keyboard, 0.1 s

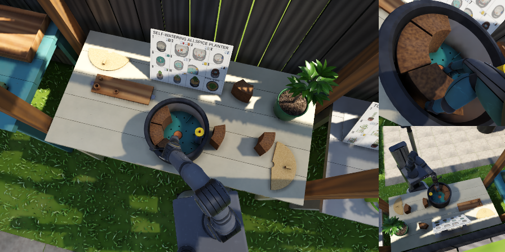R -94 1223 255, -26 95 -19, 35 28 89, 52, tips 13 8 105, 20 72 105, 5 73 106. Base. Camera 1395, 0 96 28, 100 0 0

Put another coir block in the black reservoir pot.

> a1 f2 x15
